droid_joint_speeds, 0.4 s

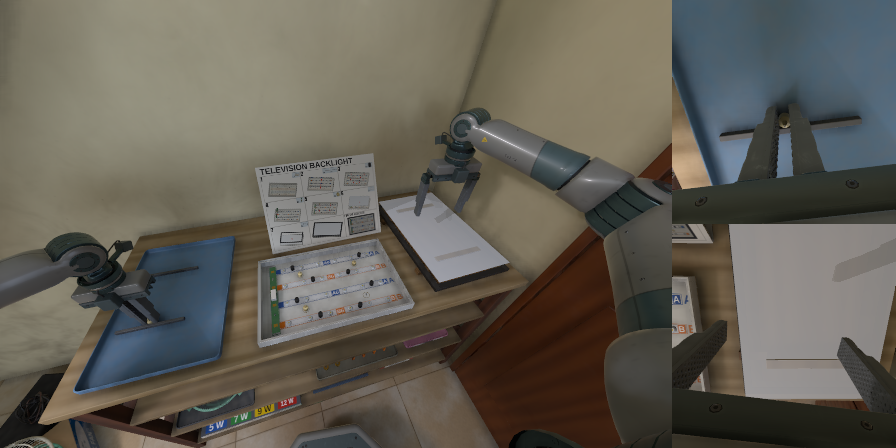R joints 85 52 -75 85 -94 100 -149, 660 -414 174, 0 0 -100, 0 -100 0, 128. L joints 68 73 -81 113 79 -81 47, 495 449 20, 0 0 -100, 12 -99 0, 13. Torso joints 677. Base. Camera 139 -11 611, 75 -10 -66, -14 -99 0

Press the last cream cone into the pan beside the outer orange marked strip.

[0.00, 0.00, 0.00, 0.00, 0.00, 0.00, 0.00, 0.00, 0.13, -0.01, 0.09, 0.04, 0.12, -0.19, 0.02, 1.00, 0.000, 0.000, 0.000, 0.000]
